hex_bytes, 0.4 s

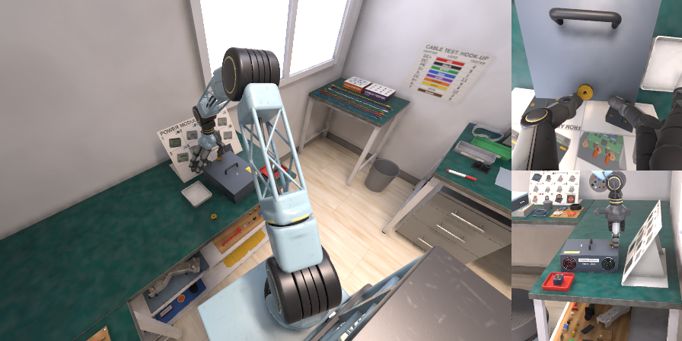R -229 749 803, 0 100 0, -69 0 -73, 44, tips 0 -37 176, 30 125 156, 0 30 178, -30 125 157. Camera 862, 0 73 69, 100 0 0

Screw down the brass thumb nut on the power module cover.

97183C8078008007FFC10800824802800800800800800800800800800
